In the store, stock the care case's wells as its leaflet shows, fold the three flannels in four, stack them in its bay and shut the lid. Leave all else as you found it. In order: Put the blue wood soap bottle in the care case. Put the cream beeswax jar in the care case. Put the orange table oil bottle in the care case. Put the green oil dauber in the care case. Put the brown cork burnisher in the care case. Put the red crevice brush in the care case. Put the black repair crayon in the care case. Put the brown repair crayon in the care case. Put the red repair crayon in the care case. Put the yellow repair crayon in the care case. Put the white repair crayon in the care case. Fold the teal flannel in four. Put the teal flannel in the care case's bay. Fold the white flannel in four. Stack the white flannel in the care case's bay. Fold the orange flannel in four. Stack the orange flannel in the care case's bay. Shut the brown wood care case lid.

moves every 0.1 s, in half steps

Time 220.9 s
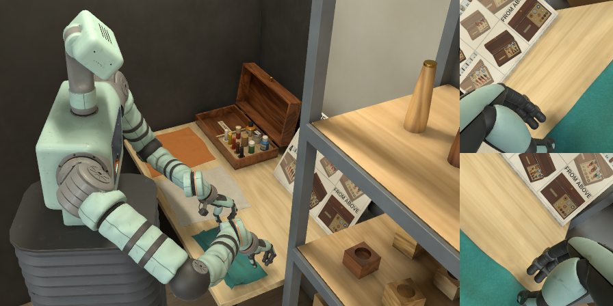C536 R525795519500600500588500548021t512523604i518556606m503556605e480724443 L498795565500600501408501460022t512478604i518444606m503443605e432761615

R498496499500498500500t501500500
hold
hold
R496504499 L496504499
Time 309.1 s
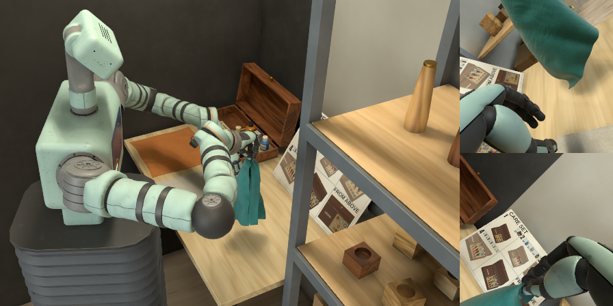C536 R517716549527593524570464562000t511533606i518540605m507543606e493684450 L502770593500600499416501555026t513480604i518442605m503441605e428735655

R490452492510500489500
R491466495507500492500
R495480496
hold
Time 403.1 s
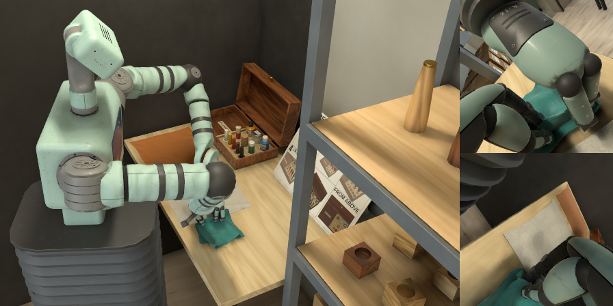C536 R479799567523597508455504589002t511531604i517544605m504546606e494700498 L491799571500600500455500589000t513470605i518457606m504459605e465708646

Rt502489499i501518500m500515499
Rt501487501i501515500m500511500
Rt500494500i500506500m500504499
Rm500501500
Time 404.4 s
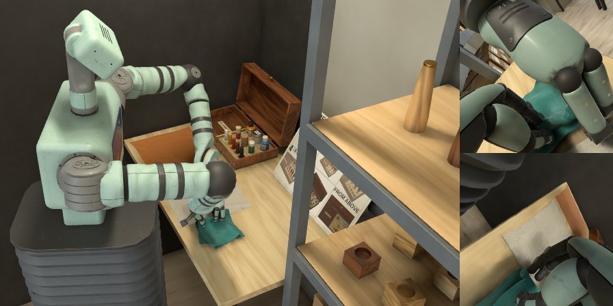C536 R478797567523597508455504589027t513520604i518559605m503559605e494698498 L491799571500600500455500589000t513470605i518457606m504459605e465708646

R488442485499508502500
R489438475501518503500
R495450465502526505500e511472455
R501466460502530507500e509488450
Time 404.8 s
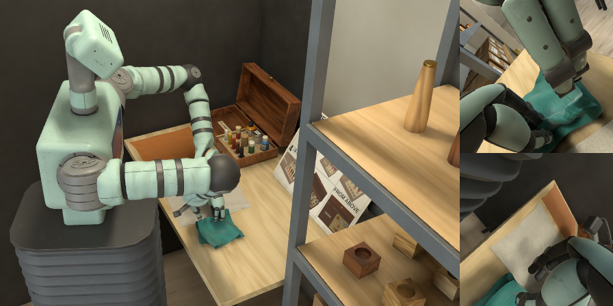C536 R476785562522597506466502594027t513520604i518559605m503559605e496689491 L491799571500600500455500589000t513470605i518457606m504459605e465708646

R503476459500532506500
R503482459500532506500
R505482460501532504500
R505482460501532504500
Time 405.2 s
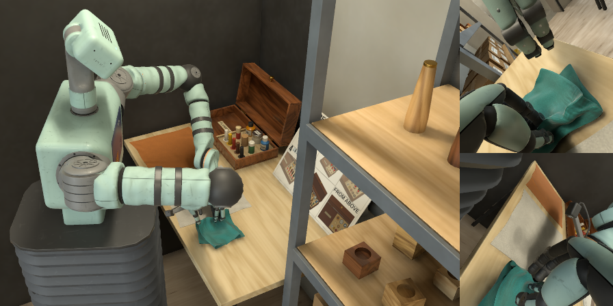C536 R478781553518598501490501600027t513520604i518559605m503559605e498690479 L491799571500600500455500589000t513470605i518457606m504459605e465708646

R507480460502532505500
R509482461502534507500
R510484463502532505500
R512484464502532505500
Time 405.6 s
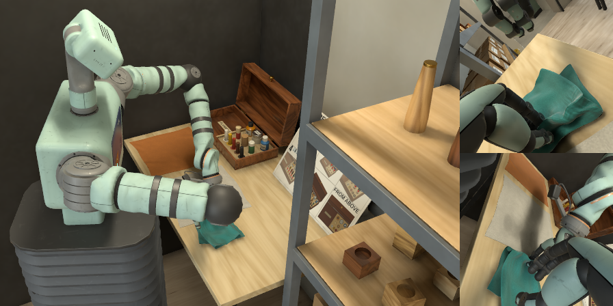C536 R480778545514599498516499599027t513520604i518559605m503559605e497693467 L491799571500600500455500589000t513470605i518457606m504459605e465708646

R512484464502532505500
R514486465502532505500e492500461
R516486465502534505500
R518486466502534505500
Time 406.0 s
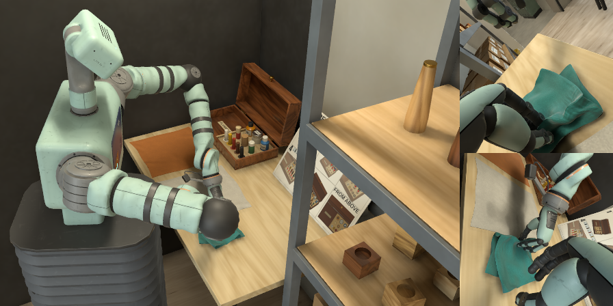C536 R483775537509600498540499592027t513520604i518559605m503559605e495693457 L491799571500600500455500589000t513470605i518457606m504459605e465708646

R518486466502532505500
R516486465502532505500
R518486466502532505500
R517488468502532505500
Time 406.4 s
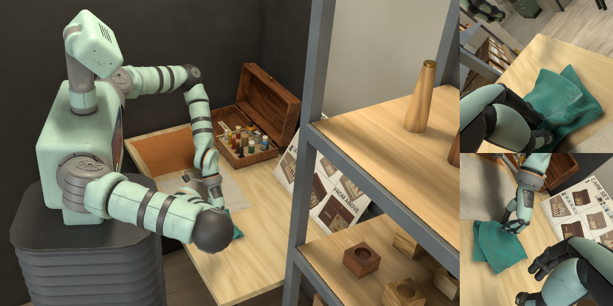C536 R487772529504600498562499579027t513520604i518559605m503559605e492694449 L491799571500600500455500589000t513470605i518457606m504459605e465708646

R516488472503528503500e491494476
R513488475503524503500
R509490480501520503500
R508492484501516503500
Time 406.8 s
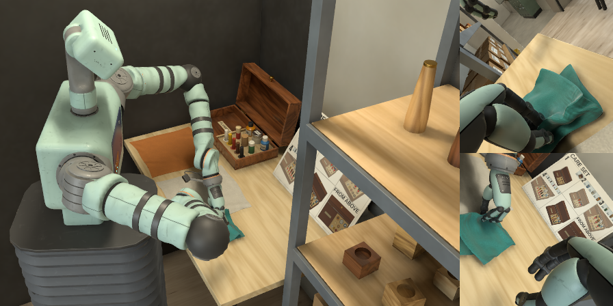C536 R491770524501600500576499565027t513520604i518559605m503559605e490693444 L491799571500600500455500589000t513470605i518457606m504459605e465708646

hold
hold
R498498499
hold
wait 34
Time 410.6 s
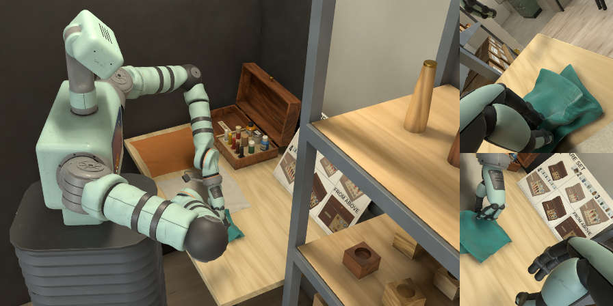C536 R491770523500600500578500563027t513520604i518559605m503559605e489693443 L491799571500600500455500589000t513470605i518457606m504459605e465708646

Le495506502
Le477524511
Le463542517
Le454552518
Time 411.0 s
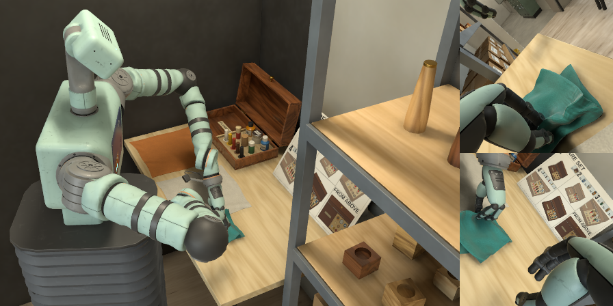C536 R491770523500600500578500563027t513520604i518559605m503559605e489693443 L491799571500600500455500589000t513470605i518457606m504459605e461713649

Le447560514
Le442564508
Le439570500
Le433576492
